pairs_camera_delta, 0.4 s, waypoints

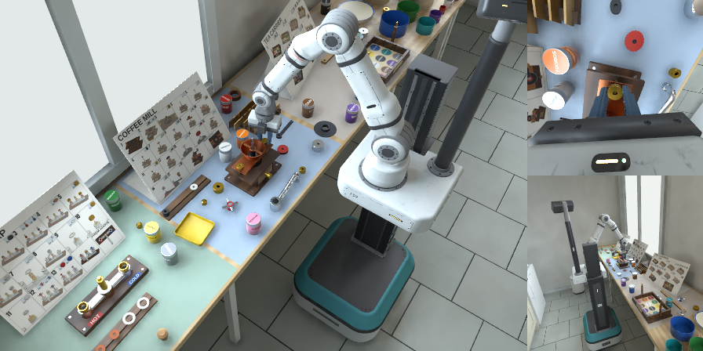R 4 -132 1749, 0 62 78, 95 25 -20, 24. Base. Camera 1410, 0 -62 -78

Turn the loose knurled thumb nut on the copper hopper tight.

position x=+1 y=-1 z=+1 rotation rx=-0.1 ry=+31.2 rz=+39.4 grip=-8 | base forward=+0 left=+0 turn_left=+0.0
